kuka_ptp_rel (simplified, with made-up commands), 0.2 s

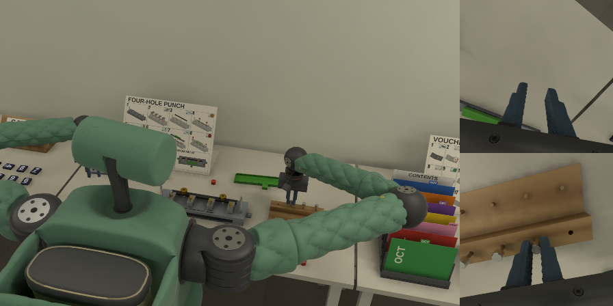R joints 87 58 -104 104 -96 74 -132, 750 -352 60, 0 0 -100, 0 100 0, 12. L joints 102 74 -110 125 88 -81 71, 603 393 172, 0 0 -100, -34 94 -1, 26. Torso joints 665. Base. Camera -670 -395 1296, 79 16 -59, 21 -98 2

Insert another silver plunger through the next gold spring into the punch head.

R: PTP_REL {A1 0.92, A2 0.39, A3 0.61, A4 0.62, A5 0.70, A6 1.25, A7 0.00}
R: GRIP(0.4)
